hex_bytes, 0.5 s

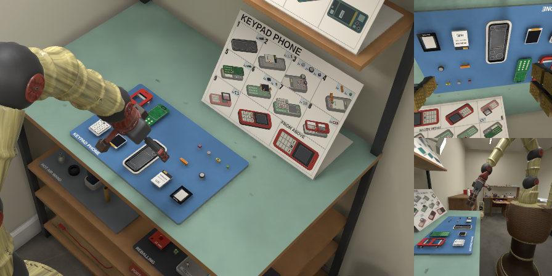R -112 1333 1116, 20 90 38, -74 -12 66, 132. Camera 1502, 3 76 65, 100 -3 0

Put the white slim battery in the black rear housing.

8647129E88869FD8004DA
